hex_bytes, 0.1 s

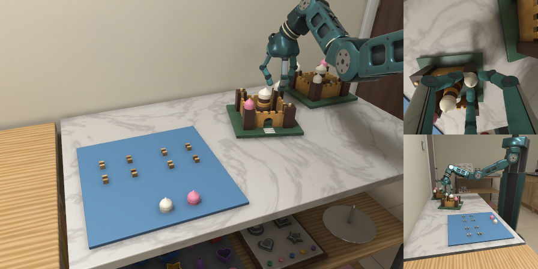R 245 412 992, 1 100 0, 87 -1 -49, 36, tips 0 -27 152, 23 13 152, -23 13 152. Base. Camera 514, 0 52 85, 100 0 0

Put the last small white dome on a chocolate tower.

7F37F577E800800800C19800800800800800800800800800800800800
